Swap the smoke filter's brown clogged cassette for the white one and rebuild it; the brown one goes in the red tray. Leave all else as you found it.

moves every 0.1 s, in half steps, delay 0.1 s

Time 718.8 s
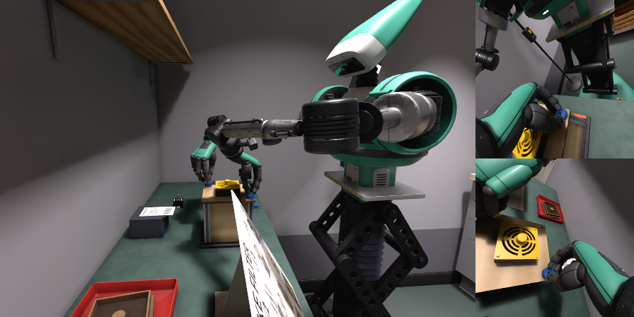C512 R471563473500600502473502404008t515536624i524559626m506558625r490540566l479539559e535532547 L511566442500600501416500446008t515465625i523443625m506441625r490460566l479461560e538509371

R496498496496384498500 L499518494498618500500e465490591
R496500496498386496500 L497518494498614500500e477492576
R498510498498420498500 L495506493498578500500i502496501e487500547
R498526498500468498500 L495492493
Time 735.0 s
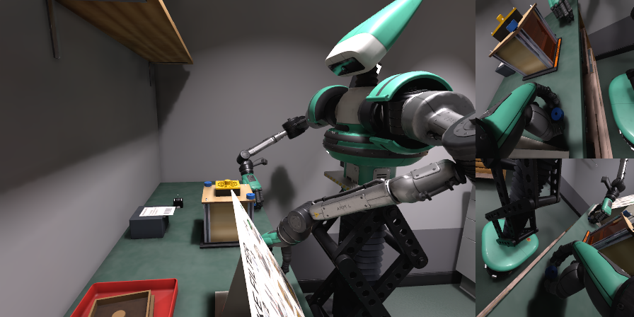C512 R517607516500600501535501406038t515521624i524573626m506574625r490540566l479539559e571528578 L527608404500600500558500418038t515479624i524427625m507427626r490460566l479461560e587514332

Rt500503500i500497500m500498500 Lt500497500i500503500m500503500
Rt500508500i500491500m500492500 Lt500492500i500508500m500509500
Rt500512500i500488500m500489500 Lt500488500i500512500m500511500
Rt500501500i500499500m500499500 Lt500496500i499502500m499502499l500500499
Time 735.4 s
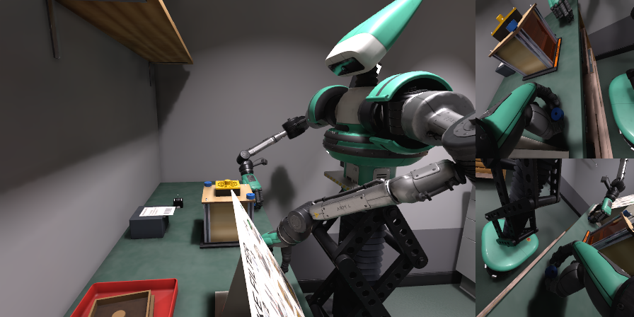C512 R517607516500600501535501406023t515528624i524565626m506567625r490540566l479539559e571528578 L527608404500600500558500418024t515473624i524434626m507435626r490460566l479461560e587514332

Rt500506499i499497499m500498499r500501499l500500499 Lt500502500i500501500m500501499
Rt501512497i499495498m500496498r500500497l500500498 Lt500498499i500502499m500503499
Rt501516496i499491498m500492498l501500497 Lt501491498i500507499m500507499r500499498
Rr500500497 Lt501485496i499508498m499509497r500500497l501500497
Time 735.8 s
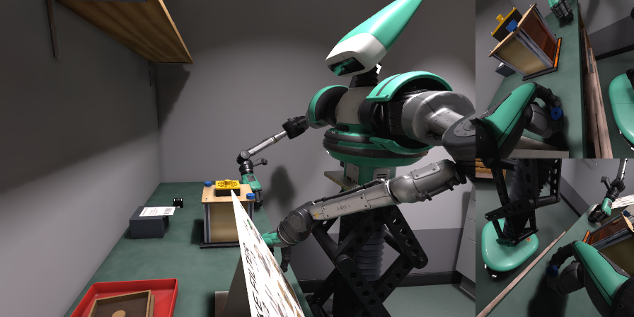C512 R517607516500600501535501406020t515530624i524565625m506566625r490540563l479539557e571528578 L527608404500600500558500418021t515472624i524437625m507436625r490460566l478461559e587514332

R500496500i499492498m500492498r500500497l501501497 L500496500t501484496i499507498m499509497r500500497
R500486500t501514496r500500497 L500482500r500500497
R500470500498498500500r500500497l500500498 L500462500r500500497l501500498
R500444500498490500500r500500497l500500498 L500432500498494500500r500500497l500500498
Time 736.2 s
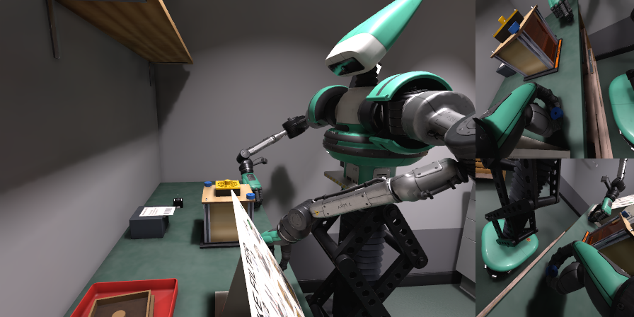C512 R517604516500600500535500406019t515530624i524564625m507565625r491540560l479540554e571527579 L527604404500600500558500418019t515471624i524438625m506436625r490460562l479461556e589512331

R500422502500482500500 L500408500500486498500r500500497l500500498
R498408500500478500500 L500392500500480500500r500500497l500500498
R498402500500476500500r499501499l500501499 L498386502500478500500
R498398500500474498500 L489386509500478498500r500499498l500499498
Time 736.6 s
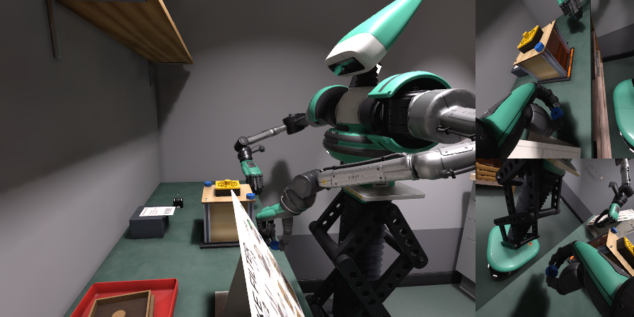C512 R517586516499600500548500413019t515530624i524564625m507565625r490540558l479540553e570522580 L527583404499600500568500426019t515471624i524438625m506436625r491460558l479461553e599508329

R498398500500472498500 L476390516500476498500
R493400491500470498500m499493497r500501499l500501499e469496489 L457400528500474500500
R490404479500468498500e458504482 L442412541500472500500r499499499l500499499e423472509
R486416458500466498500 L425432551500472498500
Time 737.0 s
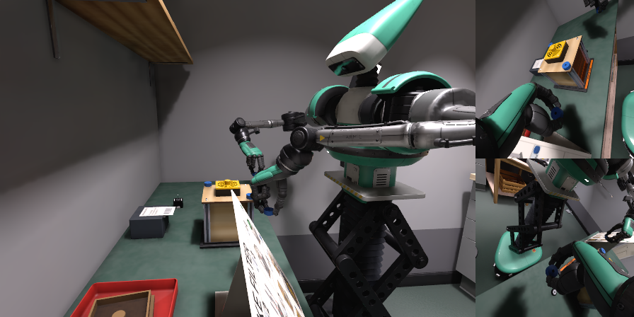C512 R517565514500600500566500425019t515530624i524564625m506565625r490541557l478541552e565521578 L519562409500600500580500440019t515471624i524438625m506436625r490459557l478459552e592504330

R480432440500466498500r500501499 L414452558500474500500
R473454423500466498500 L407474565500476500500r500498499l500499500
R473472409500468500500e411518425 L405488565500478500500
R473488403500470500500e417494426 L405496565500478502500
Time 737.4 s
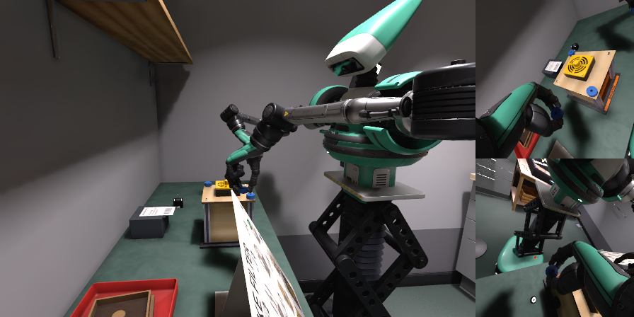C512 R512554499500600499582499443019t515530624i524564625m506565625r490542556l478541551e547526565 L500556422501600499589498455019t515471624i524438625m506436625r490457556l478458551e567499340

R473496401500472500500e423474426 L405498565500480502500
R473500403498472500500e431472423 L405500567502480502500
R476506411498474502500e441468426 L412506562502480502500
R483520442498480502500e465484448 L437522544500484502500
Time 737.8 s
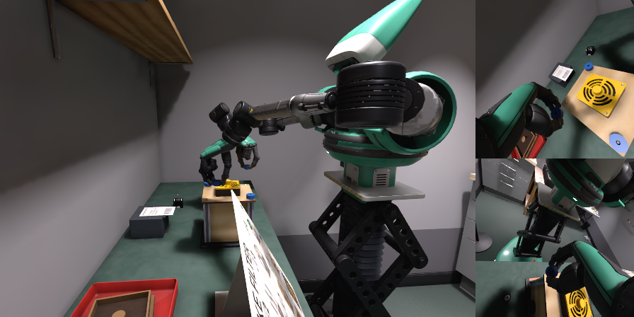C512 R507554479501600500592499461019t515530624i524564625m506565625r490542556l478541551e532521548 L481555435501600500595499469019t515471624i524438625m506436625r490457556l478458551e549497356

R493530473500488502500e486502475 L466534523500488502500
R501524494500494500500e497510490 L489530507
Re500504498
R502500500
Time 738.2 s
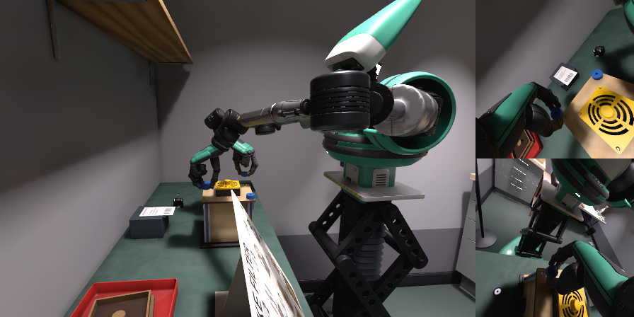C512 R506559476501600500594499467019t515530624i524564625m506565625r490542556l478541551e530521545 L476560438501600500597499474019t515471624i524438625m506436625r490457556l478458551e545499360

hold
hold
hold
hold
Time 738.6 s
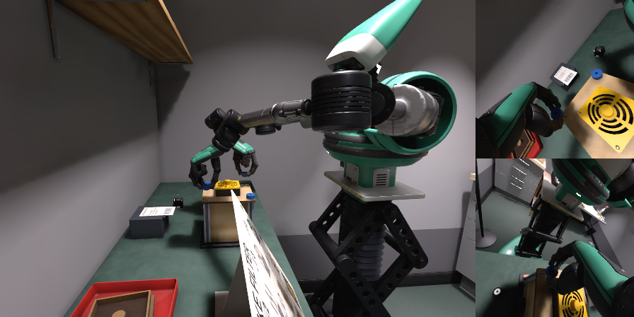C512 R506559475501600500594499467019t515530624i524564625m506565625r490542556l478541551e530521545 L476561438501600500597499474019t515471624i524438625m506436625r490457556l478458551e545499360

hold
R502512502 L500512500t500485496m500509496
R504526502500500502500 L500524500500500502500
R504534502 L500530502
R502530502 L500526502
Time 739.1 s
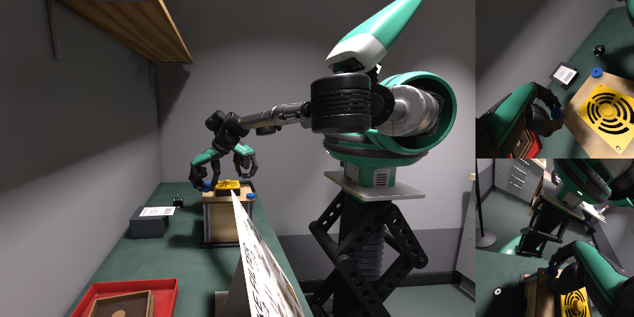C512 R506562476500600500594500467019t515530624i524564625m506565625r490542556l478541551e531523545 L476564438500600500597500474019t515471624i524438625m506436625r490457556l478458551e545501360

R502522502 L500520500
R502514500 L502514500
R500510500 L502510500
R500508498 L500508500
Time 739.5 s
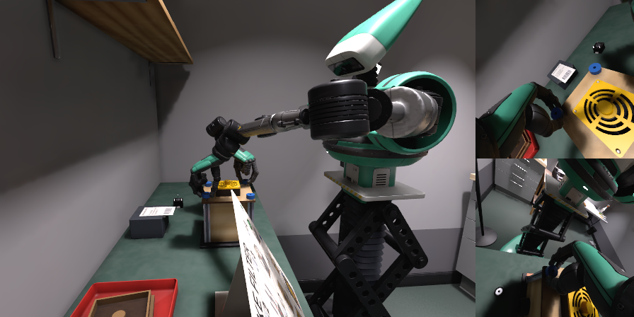C512 R506567476500600500594500467019t516530624i524564625m506565625r490542556l478541551e532524546 L476568438500600500597500474019t514471624i524438625m506437625r490457556l478458551e544503361

R500506498
L500502498
hold
hold
R500504498500484500500
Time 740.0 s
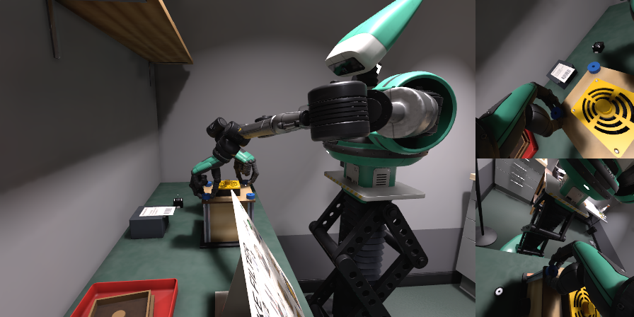C512 R506567476500600500594500467019t516530624i524564625m506565624r490542556l478541551e532525546 L476568439500600500597500474019t515471624i524438625m506436625r490457556l478458551e544503361

R498502498500472500500e486486481
R498498498500478500500
R500494498e492480497
R500490500500506500500t497514495r500501500e497484506 Le500494502
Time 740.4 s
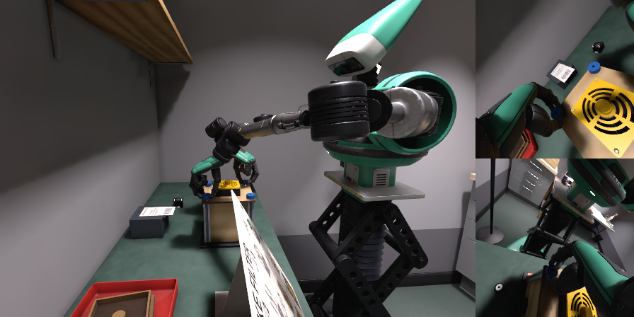C512 R506567476499600499598500479019t518530624i524564625m506564624r490542556l478541551e530522544 L476568438500600500597500474019t515471624i524438625m506436625r490457556l478458551e544503361

R500488500500514500500
R500490496500518500500
R501492494500518500500
R500502496500512500500
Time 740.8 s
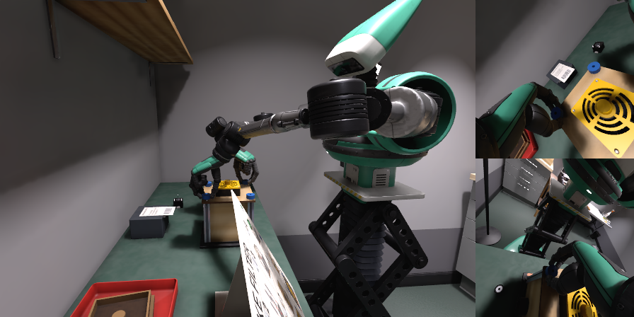C512 R506565476499600500595500470019t515530624i524564625m506565625r490543556l478541551e531521546 L476568438500600500597500474019t515471624i524438625m506436625r490457556l478458551e544502361

R500510498
R500512500
R500510500
hold
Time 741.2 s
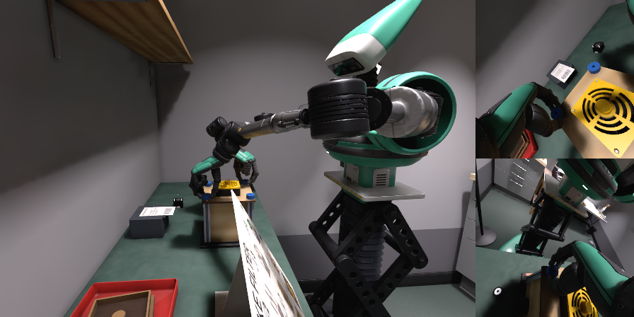C512 R506567475499600499594500466019t514530623i524563625m506566625r490543556l478541551e531521546 L477568438500600500597500474019t515471624i524438625m506436625r490457556l478458551e544502361

R500508500
Rt503514496
hold
R500508500500496500500
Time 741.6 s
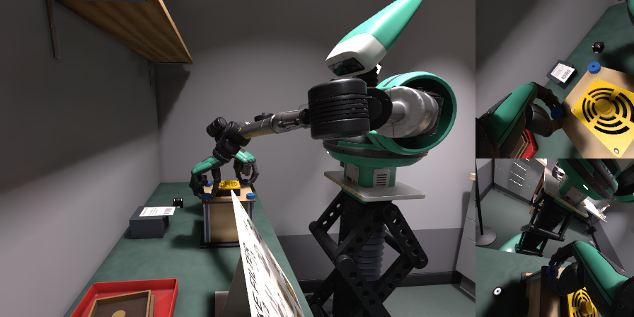C512 R506567475499600499594500466019t514530623i524563625m506566625r490543556l478541551e531522546 L477568438500600500597500474019t515471624i524438625m506436625r490457556l478458551e544502361

R500506500500484500500
R500504500500474498500
R500500500502478498500
R500496500502492500500
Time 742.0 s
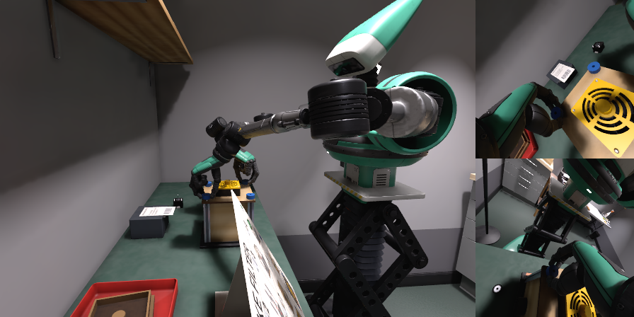C512 R506567475500600499598500478019t515530623i524563625m506565625r490543556l478541551e529521543 L477568438500600500597500474019t515471624i524438625m506436625r490457556l478458551e544502361

R500494500500506500500
R500492502500514500500
R500496504500518500500
R499500506500518500500
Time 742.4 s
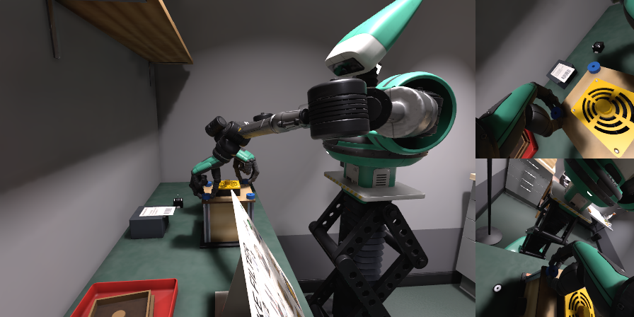C512 R506565476500600500596500473019t515530624i524563625m506565625r490543556l478541551e530521545 L477568438500600500597500474019t515471624i524438625m506436625r490457556l478458551e544502361

R500504504500512500500
R500508500
R500510498
R500510500
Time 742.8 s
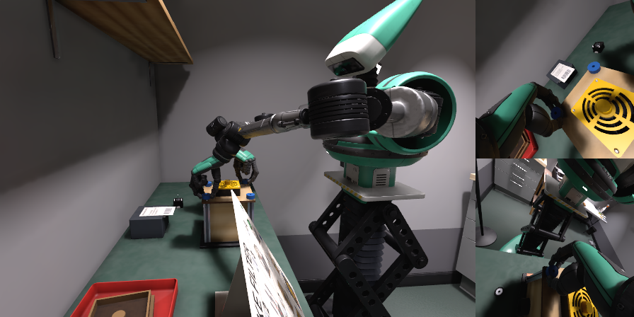C512 R506567476500600500594500466019t515530623i524563625m506565625r490543556l478541551e531522546 L477568438500600500597500474019t515471624i524438625m506436625r490457556l478458551e544502361

hold
hold
R500506498502530500500e512498521 L498502500500530500500
R500506498502562502500 L500502500500562500500
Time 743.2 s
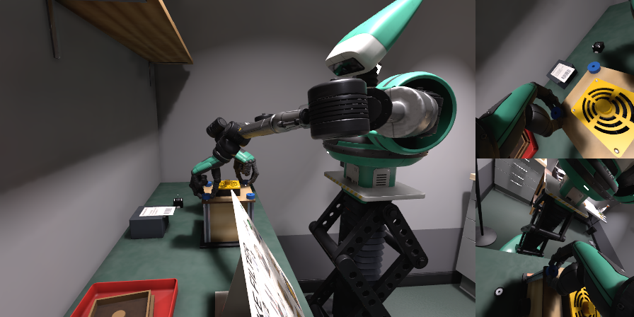C512 R506567476500600499594500465019t515530624i524563625m506565624r490543556l478541551e532522548 L477569439500600500596500472019t515471624i524438625m506436625r490457556l478458551e545502360

R500506498500576502500 L500502498500576500500
R500506500500578500500 L498502498500578500500
R500506498500578500500e545492559 L498502498502578500500
R498506498500578502500 L498502498502578500500
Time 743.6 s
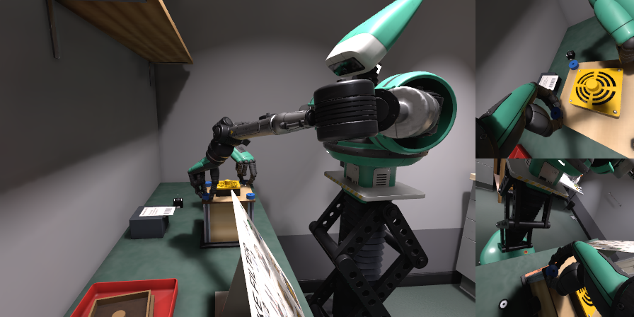C512 R506567477500600500562500422019t515530624i524563625m506565624r490543556l478541551e540521559 L477569438500600499569499427019t515471624i524438625m506436625r490457556l478458551e546505358

R498506498500580502500 L498502500502578500500
R498504498500574500500 L498500500502574500500
R498498498500548500500 L498496500502548500500
R498494500 L498492502
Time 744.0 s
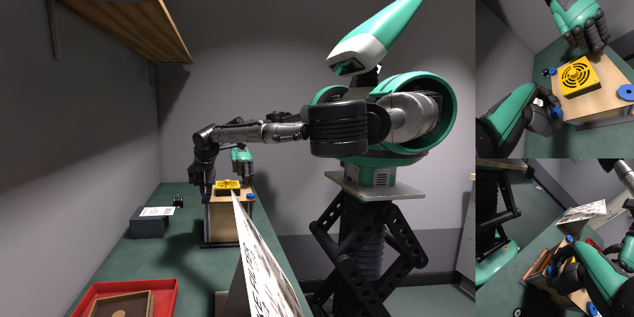C512 R506567476500600500515500401019t515529624i524563625m506564624r490543556l478541551e548519568 L477568438500600500523500403019t515471624i524438625m506436625r490457556l478458551e543512363

R498494498 L498492500500504500500
hold
hold
Rt501512497i498495498m500495498 Lt500489497i499504499m500507497
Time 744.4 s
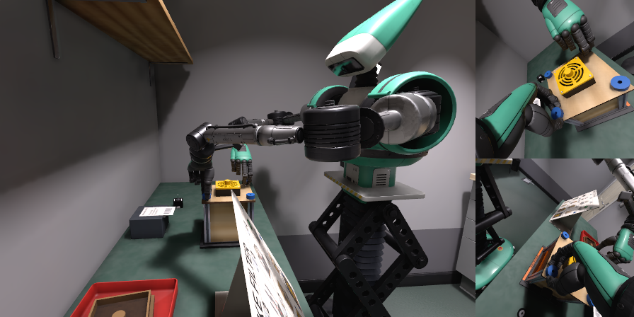C512 R506567476500600500512500401019t515529624i524563625m506565624r490543556l478541551e548519568 L477568438500600500519500402019t515471624i524438625m506436625r490457556l478458551e543512363

Rt500504499i499498499m500498499 Lt500496499i500501500m500502499
Rt500499500i500501500m500501500 Lt500501500i500499500m500499500
R498496500t500499500i501501500 Li500499500m500499500
Rt500499500i500502500m500502500 Lt499501500i500498500m500498500
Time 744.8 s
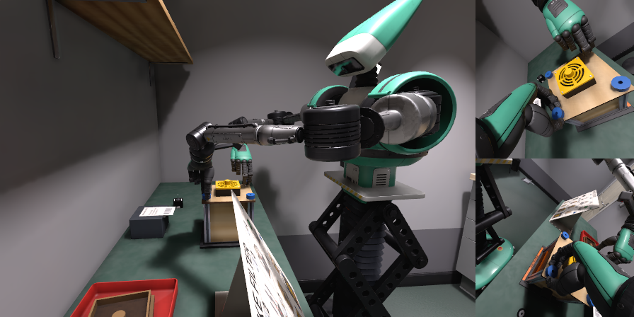C512 R506566476500600500512500401023t516527624i524564625m506566625r490543556l478541551e548519568 L476567438500600500519500402023t516474625i524437625m506435625r490457556l478458551e543511363

Rt500499500i500502500m500502500 Lt499502500i500498500m500497500
Rt500499500i500502500 Lt499502500i500497500m500497500
hold
Li500498500r500501502l500501501
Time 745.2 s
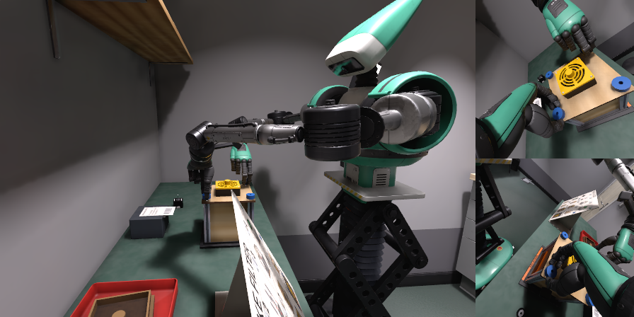C512 R506566476499600500511500401026t515526624i524567625m506567625r490543556l478541551e548519568 L476567438500600500519500402028t515475625i524434625m506432625r490457556l478458551e543511363

Rt500499500i500502500r500498504l500499504 Li500498500m500499500r500503503l501502505
Rm500501500r500499504l500499503 Lr500501505l500501503
R500494500r500499507l501497504 L500496500r500501503l501501505
R500490500r500499505l501499504 L500490500r500499504l501501504
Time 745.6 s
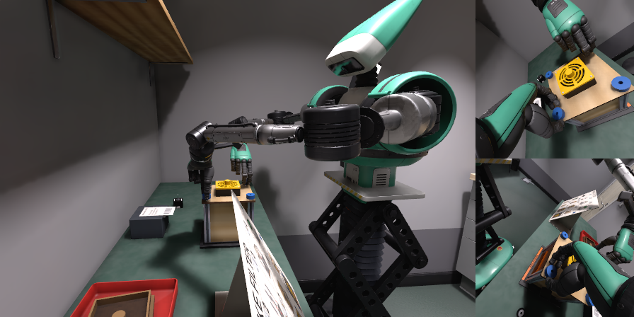C512 R506566476500600500511500401028t515525624i524568625m506568625r490541561l478540555e548519568 L476567438500600500519500402029t515476625i524432625m506431625r490459560l478460555e543511363

R500486500i499500500r500499505l501499504 L500484500r500500504
R500484500r500500502 L502484500l500501502
Rr500500502l500500502 Lt500499500r500500502
L500496500r500500502l500500501
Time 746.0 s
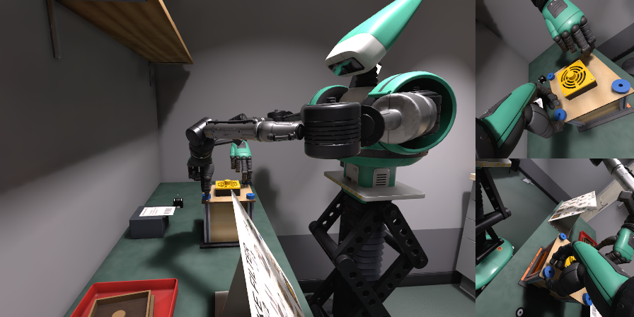C512 R506563476499600500511500401028t515525624i523568625m506568625r490541566l479539559e548518568 L476565438500600500519500402029t515476625i524432625m506431625r490459564l478461559e543510363

Lr500501501
Lr500501501
Rt500502500i500499500m500499500 L500500500500498500500t500496500i499502500m500503500
R502498500500492500500t500508500i500493500m500493500 L500500500500492500500t500494500i499508500m500509500e502492496
R502498500500484500500t500503500i500497500m500498500 L500498500500486500500t500494500i500510500m500505500e505488492
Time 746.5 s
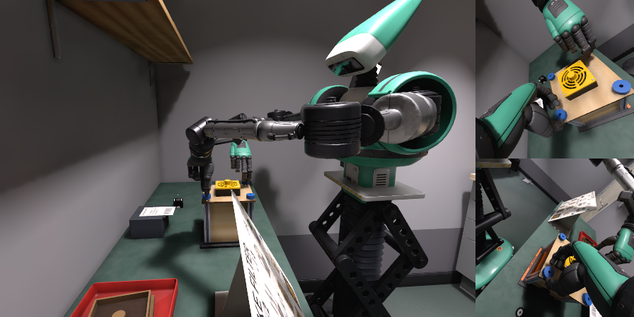C512 R506563476499600500515500401020t515530624i523565625m506565625r490540566l479539560e548518568 L476565438500600500523500403019t515471625i523436625m506437626r490460566l479461560e543510363

R502498498500474500500t500505499m500498500r500500499l500500499 L500496500500478500500t500495500i500505500m500506500
R502500498500466498500t499500500i500499500m500499500r499500500l501500500 L500498498500470500500t500495500i500503500m500504500
R502498498500462498500t500503500i500496500m500496500l501500500 L500498498502466500500t500495499m500504499
R500498498500462498500l500500501 L500498498502464500500t500498500m500502500
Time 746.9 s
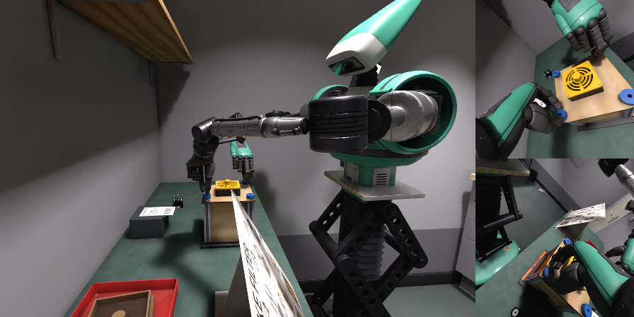C512 R506563476500600500535500406017t515531624i523563625m506563625r490540566l479539559e544519564 L476564438500600500540500408010t515465625i524441625m506441625r490460566l479461560e545507360

R500498498500462500500t500503500i500496500m500496500 L500496500500464500500i500501500e509474487
R502498500500462500500t500501500i501500500m501500500e476498476 L500496500500464500500
R502498500500462498500t500506498i500497499m500498499r501500498l500500498 L500496500500464500500
R500496500500464498500t499500500i500500501m500501500r501500500l501500500 L500496500500466500500
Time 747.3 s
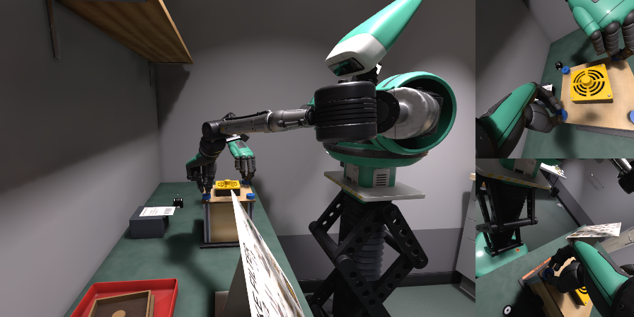C512 R507563476500600500560500420010t515535624i524560625m506560625r490540566l478539560e539520559 L476564438500600501563500422009t515465625i524442625m506442626r490460566l479461560e547502358

R502498498500470498500t500504499i499498500m500498500r500500499l501500499 L500498500500472500500
R500498498500478500500t501508498i499496499m500496499r500500497l500501498 L500500500500480500500
Rt500499501i500499500m500500501r500500501l500500501 L500514500
R500500500500492500500t500498501i500499500m500501500r500500501l500500501 L500528500498502500500
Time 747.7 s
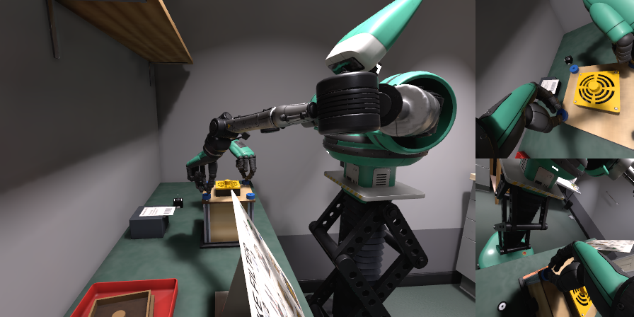C512 R507562476500600500572500431002t516540622i523557625m506558624r490540564l479539558e537520555 L476564438500600501574501432009t515465625i524442625m506442626r490460566l479461560e547500358

R500500502500468500500t500502499i500497499m500498499r500500499l501500500 L500522500498530500500
R500500500500440500500t500498501i500501500m500499500r500500501l500500501 L502516498498560498500
R498500498500422500500m500500501r500500501l500500501e463494442 L502514498500580498500t499499499m500498501e489562515
R496500498500410498500l500500501e460478436 L500516496500592498500e481576534
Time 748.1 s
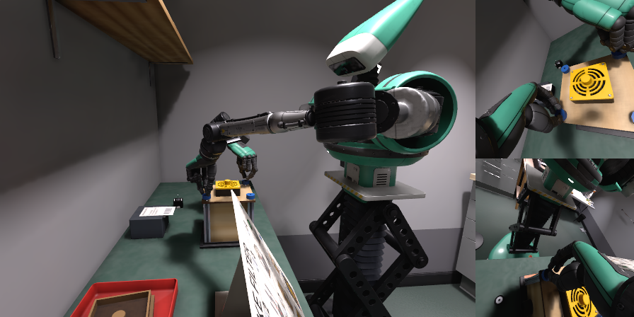C512 R507563476500600500595500468007t515536624i523558625m506558625r490540566l479539560e532520548 L476566438499600500538500408008t516465624i524441626m506444624r490460566l479461560e545507360

R496498498500400498500e458450434 L502516496500602498500m500496502
R498496500500392498500e462424434 L502516498500610498500
R498500502500392498500e472422439 L502514498500610498500t499499500
R496512502502428498500 L502500498500574498500t499500500
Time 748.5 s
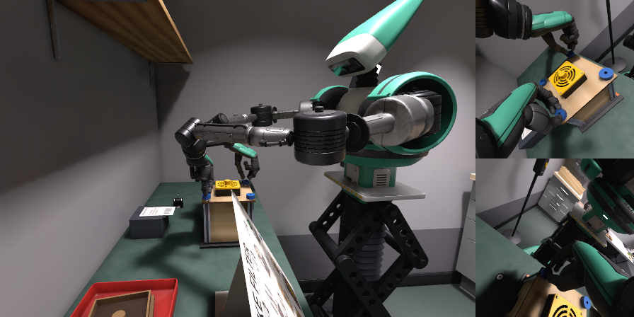C512 R507563476500600499594500534008t515535624i523558625m506559625r490540566l479539560e524508535 L476566438500600500473500404008t515465624i524441626m506443624r490460566l479461560e537514375

R498526500502476500500 L500486498500526498500t500496499i500503499m500500501r500500499l500500499
R502524500500536502500e504508516 L500484498500466500500t501491497i499506498m500503499r500500497l501500497
R502518498500584502500e514510544 L500490498498418500500t500501501i500499500m501500500r500500501l501500500
R502518498502606500500e524514563 L500498498500396500500i500498501m500498501l500500501
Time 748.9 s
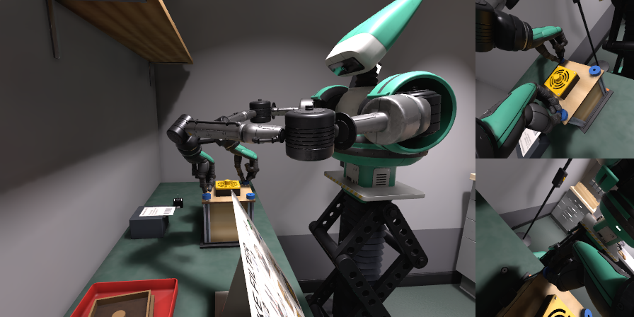C512 R507564476499600500598501519007t516535624i523558625m506557624r490540566l479539560e525507537 L476564438500600499488499401000t515460623i523445624m506444624r490460564l479461558e539513371

R500518498502608500500t499500500i501500501m500502502e531514571 L498498500502392500500r500500502
R502518500500602500500e534510570 L498498500502400502500m500499500
R502518500500596500500m500503503e540510570 L500498502502408502500
R502518500500590500500i500502501e544508568 L498498502502414500500e514472479
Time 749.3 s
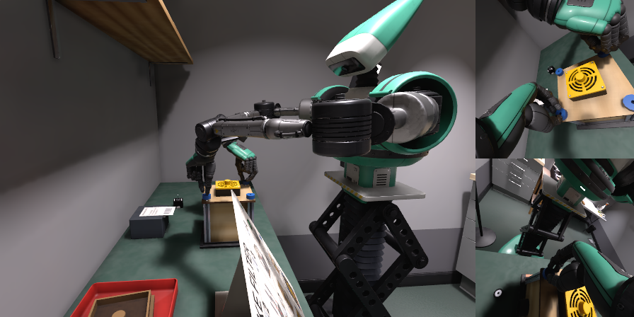C512 R507564476499600500582501443007t515533625i524555625m506556624r490540566l479539560e532508551 L476563438500600500563500422008t515465625i523442626m506442625r490460566l478461559e546507358

R500518500500576500500t500502499i500504501m500504503e539504556 L498500502502426500500e507498491
R500518502500544498500t500503499m501505503 L498500500502458500500
Ri501505501m501506504
Rt501504499i501505501m501506504
